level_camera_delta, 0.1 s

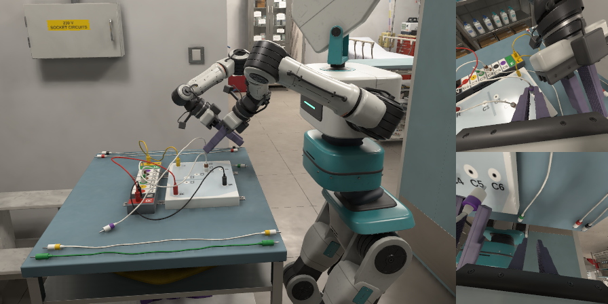R 33 434 1398, 75 66 6, -8 -1 100, 26. L -71 428 1306, -63 74 24, 35 0 94, 13. Base. Camera 523, 0 32 95, 100 2 0

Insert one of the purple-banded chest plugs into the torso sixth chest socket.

R500500500500500500500 L496518503500499499487 B500500500
